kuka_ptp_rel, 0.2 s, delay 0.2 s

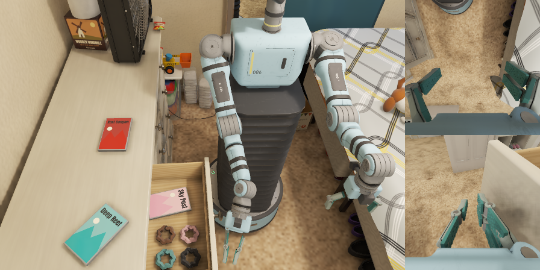R joints 41 -12 37 -54 -32 -126, 656 -160 49, 80 -24 -55, -28 -96 0, 20. L joints 67 0 46 0 -113 0, 552 213 199, 0 0 -100, 0 100 0, 120. Torso joints 369. Camera 1007 -251 1087, -65 0 -76, 1 100 -1

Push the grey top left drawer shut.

R: PTP_REL {A1 -1.18, A2 2.44, A3 3.66, A4 4.13, A5 -1.96, A6 -3.84}
R: GRIP(19.8)
L: PTP_REL {A1 -0.09, A2 -0.07, A3 0.27, A4 -0.06, A5 -0.16, A6 0.04}
